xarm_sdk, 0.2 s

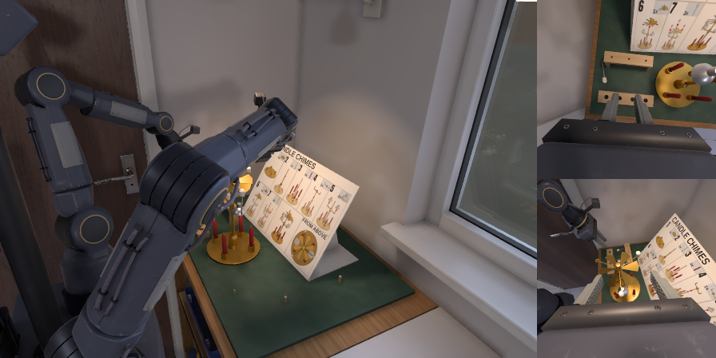R 474 122 363, 6 76 -64, 100 -8 0, 85. L 392 401 186, 41 0 -91, 1 -100 1, 28. Base. Camera 133 -667 717, 40 80 -44, 90 -44 2
right.set_servo_cartesian([474.0, 122.0, 362.9, 179.9, -50.0, 85.3])
right.set_gripper_position(657)
left.set_servo_cartesian([391.9, 401.0, 185.7, 179.7, -23.9, 0.9])
left.set_gripper_position(214)
base.move(0.0, 0.0, 0.0)

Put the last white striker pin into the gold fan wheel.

right.set_servo_cartesian([457.1, 86.0, 370.6, 180.1, -40.4, 85.2])
right.set_gripper_position(849)
left.set_servo_cartesian([411.4, 429.8, 145.6, 179.8, -22.8, 5.6])
base.move(-0.1, -0.2, 0.0)
